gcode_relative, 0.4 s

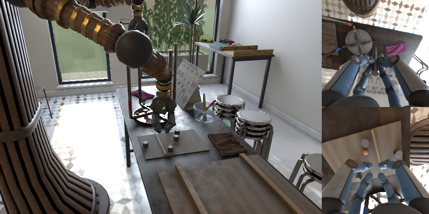R 599 -169 94, 0 1 -100, -51 86 1, 32, tips 0 -26 179, 26 0 179, 0 26 179, -26 0 179. L 571 314 423, 0 0 -100, -82 57 0, 14, tips 0 16 179, 17 1 179, 0 -17 180, -17 0 179. Base. Camera 301 -1199 685, 24 88 -40, 96 -26 1

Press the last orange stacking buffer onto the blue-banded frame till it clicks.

T1 G91 G1 X26.4 Y-43.0 Z-22.5 A-0.1 B0.1 C-6.7 S32.4
T2 G91 G1 X0.2 Y-0.4 Z0.0 A0.0 B0.0 C0.0 S0.0
